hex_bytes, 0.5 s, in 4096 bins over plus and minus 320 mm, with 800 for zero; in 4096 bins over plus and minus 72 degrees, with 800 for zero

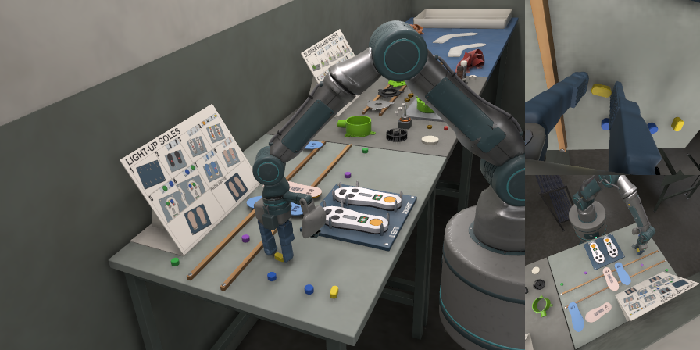R -18 776 1050, 7 100 -6, 78 -10 -62, 39. Base. Camera 1594, -5 46 89, 99 10 0

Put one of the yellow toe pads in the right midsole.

7FF7FF8097FD802800B3C800800800
